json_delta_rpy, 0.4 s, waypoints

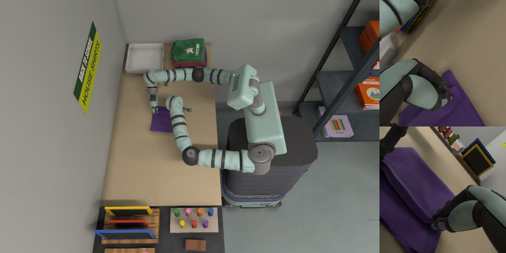R 645 -158 821, -1 15 -99, 0 99 15, 0, tips 13 32 106, 18 43 106, 5 43 106. L 514 -150 822, 0 14 -99, 0 99 14, 0, tips 12 -35 103, 16 -47 105, 4 -47 105. Base. Camera 439 732 2129, 1 -52 -86, -100 1 -1

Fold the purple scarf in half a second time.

{"right": {"position": {"x": 0.1, "y": 0.2, "z": -0.2}, "grip": 0.31, "thumb": {"thumb_x": -0.3, "thumb_y": -12.8, "thumb_z": -2.0}, "index": {"index_x": -0.1, "index_y": 17.1, "index_z": 0.2}, "middle": {"middle_x": -1.2, "middle_y": 16.1, "middle_z": -0.5}}, "left": {"grip": 0.31, "thumb": {"thumb_x": 0.7, "thumb_y": 15.3, "thumb_z": 1.5}, "index": {"index_x": 1.5, "index_y": -12.3, "index_z": 0.4}, "middle": {"middle_x": -0.1, "middle_y": -12.2, "middle_z": 0.5}}, "base": {"forward": -0.2, "left": 0.0, "turn_left": 0.0}}
